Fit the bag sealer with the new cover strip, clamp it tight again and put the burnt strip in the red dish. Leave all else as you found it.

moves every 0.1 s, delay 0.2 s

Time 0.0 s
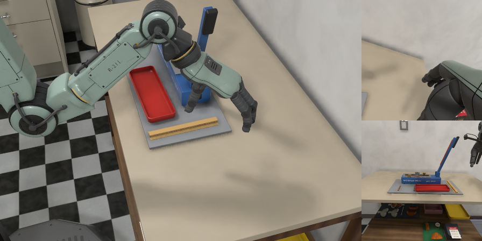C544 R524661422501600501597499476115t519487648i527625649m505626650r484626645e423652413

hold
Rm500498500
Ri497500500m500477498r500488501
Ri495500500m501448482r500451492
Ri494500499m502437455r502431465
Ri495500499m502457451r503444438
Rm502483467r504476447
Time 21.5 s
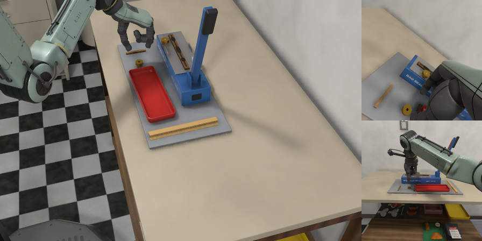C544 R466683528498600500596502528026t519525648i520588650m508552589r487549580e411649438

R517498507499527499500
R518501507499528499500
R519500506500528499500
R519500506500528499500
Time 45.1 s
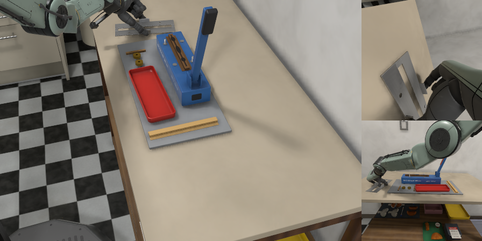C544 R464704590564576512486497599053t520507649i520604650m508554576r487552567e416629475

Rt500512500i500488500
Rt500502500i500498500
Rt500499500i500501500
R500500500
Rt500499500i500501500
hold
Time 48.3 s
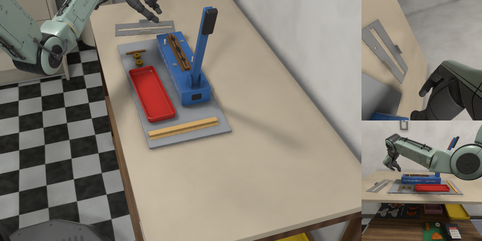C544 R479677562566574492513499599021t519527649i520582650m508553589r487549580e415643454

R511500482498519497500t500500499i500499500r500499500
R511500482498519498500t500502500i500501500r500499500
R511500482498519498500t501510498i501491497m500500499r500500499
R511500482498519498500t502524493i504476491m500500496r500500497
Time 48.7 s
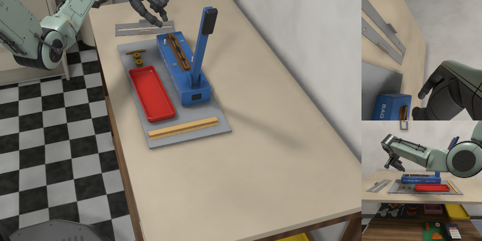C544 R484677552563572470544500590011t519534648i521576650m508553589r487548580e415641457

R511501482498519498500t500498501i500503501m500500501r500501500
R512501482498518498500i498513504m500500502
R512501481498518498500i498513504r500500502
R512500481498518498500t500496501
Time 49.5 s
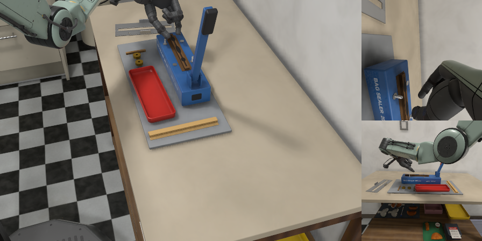C544 R494677534539566436585500552010t520535649i521576650m508553589r487548580e420633469

R508508487499513499500
R505512492500507499500
R502508496500503500500
hold
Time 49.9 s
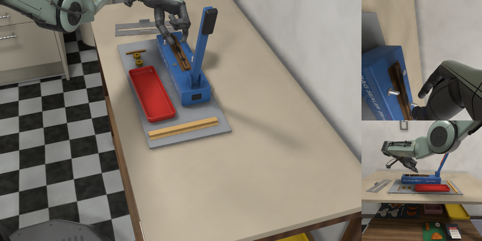C544 R498680527525564428595499532010t520535649i521576650m508553589r487548580e425626476

hold
hold
R500506501
R500512502
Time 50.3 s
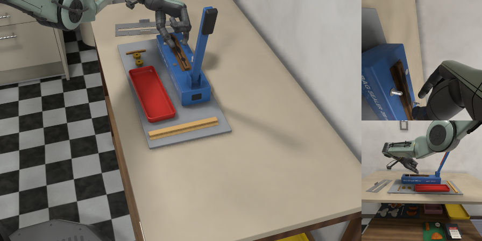C544 R498681526524564427595499530010t520535649i521576650m508553589r487548580e426625477

R500512502
R500509501
R500506500
R500505499
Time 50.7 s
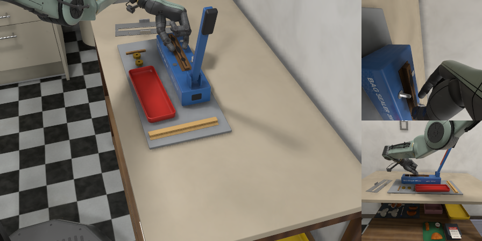C544 R498685527524564427595499531010t520535649i521576650m508553589r487548580e427623478

hold
R500501500
hold
hold
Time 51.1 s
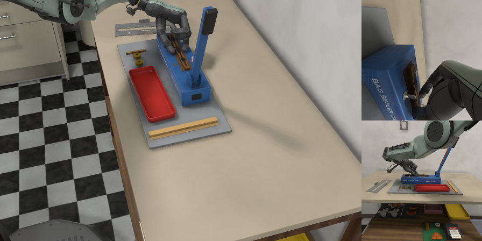C544 R498687527524564427595499531010t520535649i521576650m508553589r487548580e427622479

Rt500502500i500499500
Rt500505500i500496500
Rt500505500
Rt500505500i500495500
Rt500505500i501495500
Rt500499500i501495500
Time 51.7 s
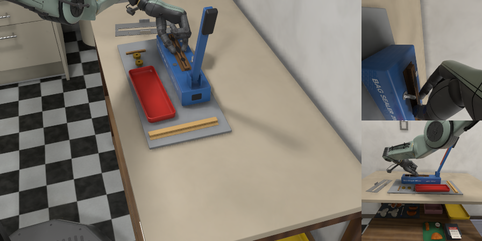C544 R498687527524565428595499531005t519539649i521574650m508553589r487548580e427622479

Rt500502499i500497499
Rt501505498i501495498m500500498r500500498
Ri501497499m500500496r500500496
Rt501506499i501496499
Rt500505499m500500496r500500497
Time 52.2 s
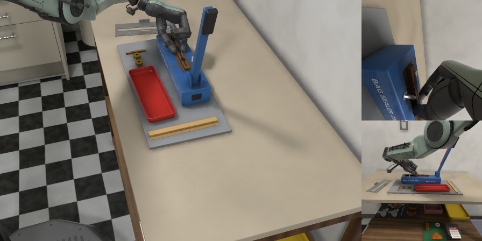C544 R498687527524565428595499531002t519540649i521571650m508553589r487548579e427622479

R500499500m500500497r500501497
R500498500
R500497500
R500494500
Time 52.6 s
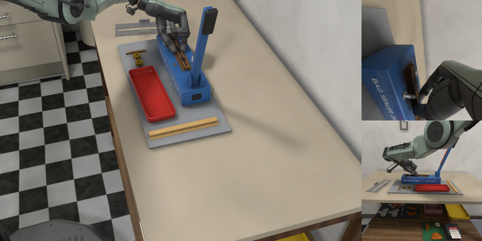C544 R498687527524564428595499531002t519541649i522571650m508553584r487549574e427622479

R500491499
R500490499
R500489500
R500488500
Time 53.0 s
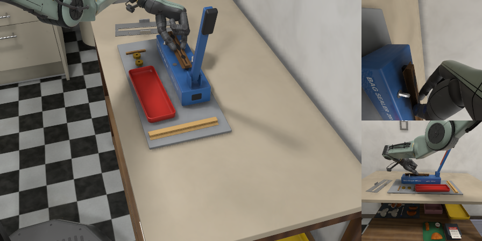C544 R498684527524565428595499531002t519541649i522571650m508553583r487549573e427624478

R500492500
hold
hold
hold
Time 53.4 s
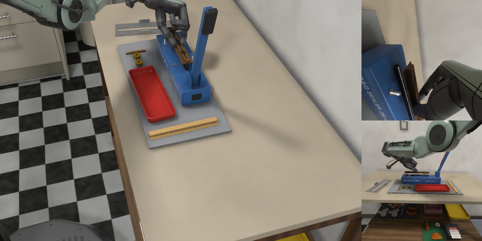C544 R498680527524565428595499531002t519541649i522571650m508553583r487549573e426625477

R491497495500501497500
R481494488501501495500
R472496481501501497500t502504499m500500499
R467499476
R468503472
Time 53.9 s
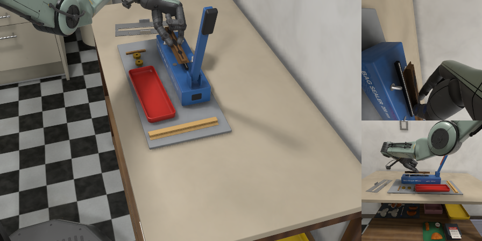C544 R494679524526564428595495530002t519541649i522571650m508553583r487549573e423629473

R473507467499499500500
R480512462
R486516458499499500500
R491518458499498500500
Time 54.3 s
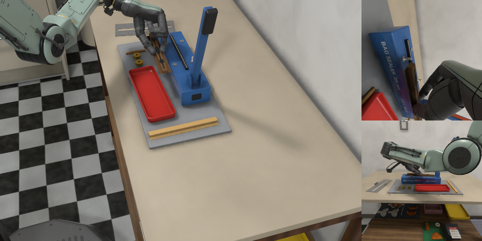C544 R481680512527565429595494531002t520541649i522571650m508553582r487549573e414641458

R494520461499498500500
R498522471
R501522484
R501515493500500500500
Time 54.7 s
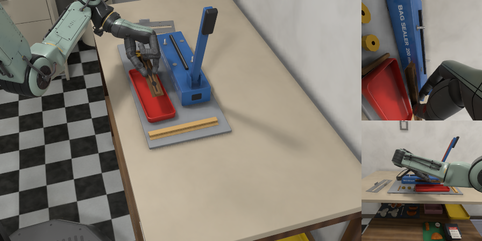C544 R477688494529564429594494533002t520541649i522571650m508553582r487549573e409649439

hold
hold
hold
R500506500498498502500
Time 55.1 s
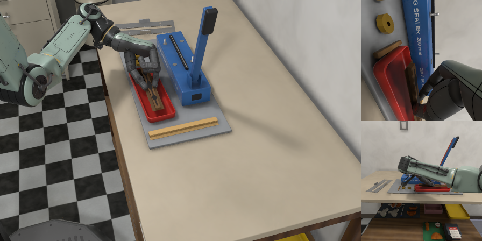C544 R477694490529564429594494534002t520541649i522571650m508553582r487549573e408651435

R500513501497496504500
R501515501498497503500
R501514501
R500509500
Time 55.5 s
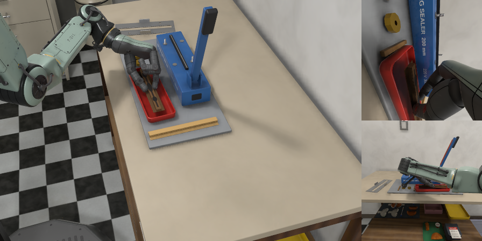C544 R477697490530563429593498537002t520541649i522571650m508553582r487549573e409651435

hold
hold
hold
Rt500502499i500498499
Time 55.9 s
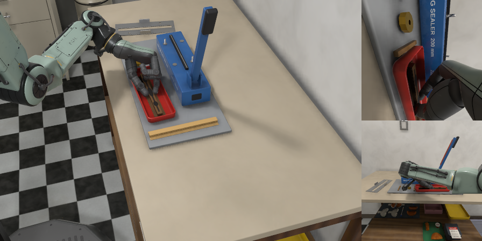C544 R477701490530563429593499537002t520541649i522571650m508553582r487549573e409651435

Rt500499500i500499500
Ri500501500
Ri500501500
Rt500499500i500502500
hold
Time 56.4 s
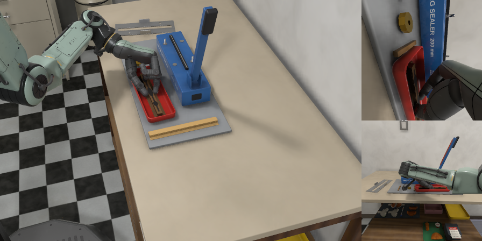C544 R477701490530563429593499538003t520540649i522572651m508553582r487549573e409651435

Rt500495500i499505500
Rm500500503r500499503
Rr500499505
Rt500498500
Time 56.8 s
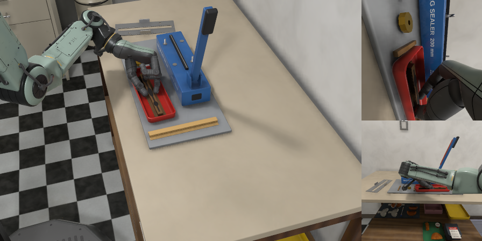C544 R477701490530563429593499538007t520538649i521575650m508553582r487549573e409651435

Rm500500503r500500503
hold
R500491500t500498500m500500503
R500474500
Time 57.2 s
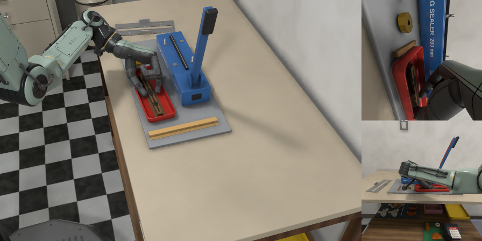C544 R477701490530563429593499537010t520536648i521578650m508553586r487548579e409651435

R501465498500496501500m500500502
R504468495501489502500
R507477491502483503500t500501500
R509486489502477504500
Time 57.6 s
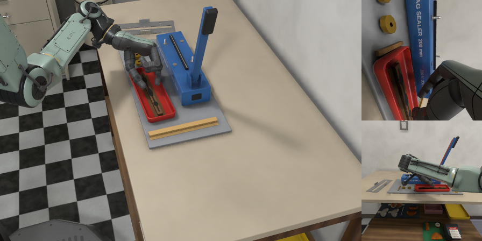C544 R477693490530564429592499538012t520534648i521578650m508553589r487548579e408651433

R511490488503474504500
R511491487503473504500
R511492488503473504500
R510493489503475504500
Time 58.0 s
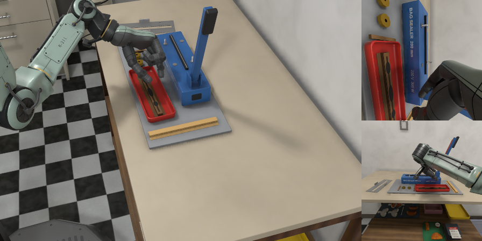C544 R482684487548569445574502567011t520535648i521578650m508553590r487548579e404654416

R510493489503478503500
R510493490503480503500
R509494491503482503500
R508495492502483502500
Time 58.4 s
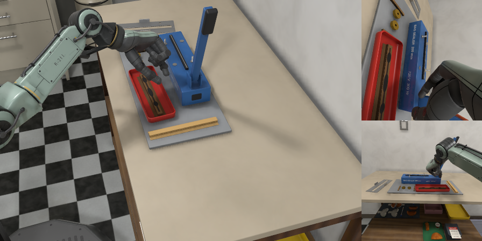C544 R487680483560574469543503590011t520535648i521578650m508553590r487548579e396654402

R508496491502482502500
R509498489502482502500
R509499488502483501500
R509503484501483499500
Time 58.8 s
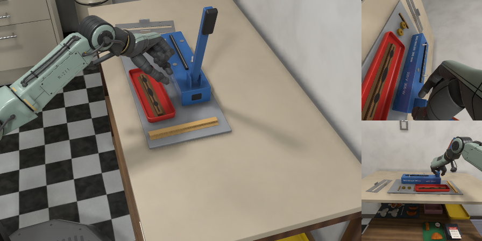C544 R491678480563577489517501599011t520535648i521578650m508553590r487548579e391653401

R509508479501483497500
R508511476502484496500
R508513475502485495500
R508516473501485494500
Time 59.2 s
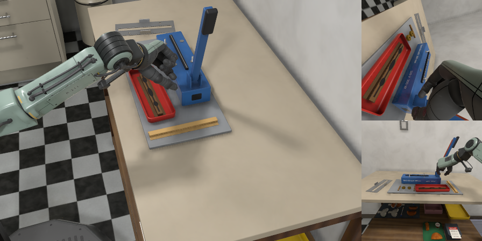C544 R496679473564576508490498599011t520535648i521578650m508553590r487548579e390653404

R509518472501485493500
R509518472501489493500
R507518474500495493500
R504519481500500495500
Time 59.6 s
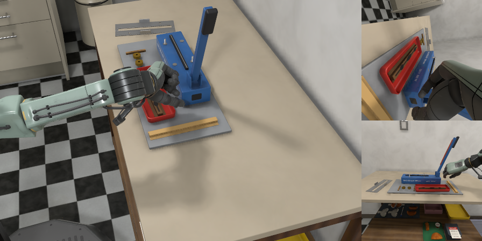C544 R499686462567570526467497594011t520535648i521578650m508553590r487548579e390653408

R501521491500504498500
R500517498499505499500
R499508500
hold
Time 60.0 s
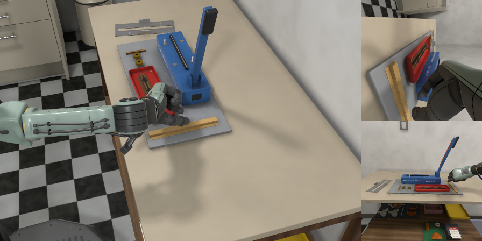C544 R502693454571564529463498593011t520535648i521578650m508553590r487548579e389653410

hold
R500506499500501501500
R501513498
R501513498
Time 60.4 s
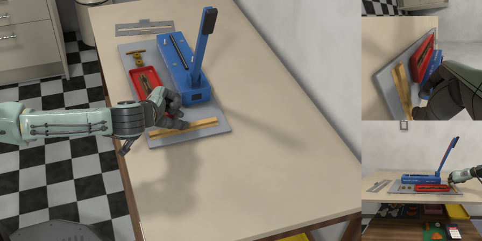C544 R502696453572564526467499594011t520535648i521578650m508553590r487548579e388653410

R500509499
R500506500
R500505500
R500503500
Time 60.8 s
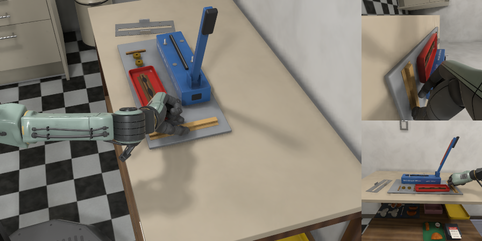C544 R502701453572564526467499595011t520535648i521578650m508553590r487548579e389653410

hold
hold
Rt500503501i500495500
Rt501504500i501494500
Rt501505500i501493500
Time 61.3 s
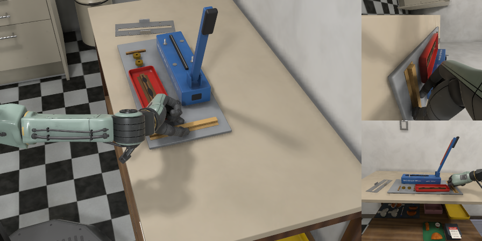C544 R502702453572564526468498595011t519535648i520578650m508553590r487548579e389653410

Rt500506500i501491499
Rt500505500i501490499
Rt500501500i501489499
Ri502488498
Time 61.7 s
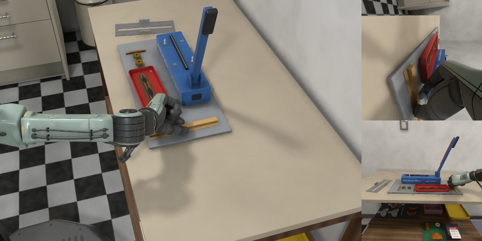C544 R502702453572564526467498594005t519540649i521575652m508553590r487548579e389653410

Rt501504499i502491498
Rt501506499i502491497m500500497r500500498
Rt501507498i502490497m500499496r500500497
Rm500500496r500500496
Rm500500496
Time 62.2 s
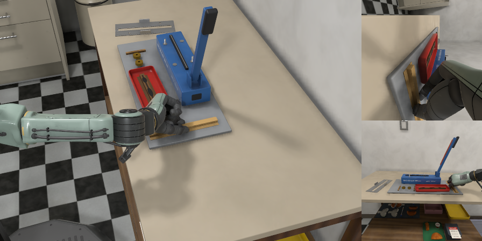C544 R502702453572564526467498594002t519541649i521572652m508553589r487548579e389653410

R500502500t500505499r500501498
R500500500
R500498499
R500495499
